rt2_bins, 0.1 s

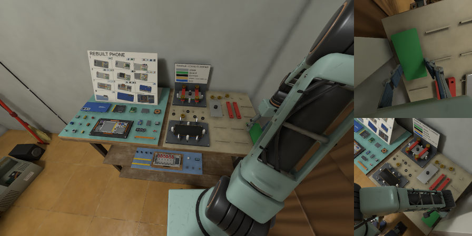R 397 -296 16, 0 0 -100, 8 100 0, 71. Base. Head 0 49. Camera -2 135 559, 66 0 -75, 0 -100 0

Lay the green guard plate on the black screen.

0 128 128 134 128 128 128 142 128 128 128 128 128
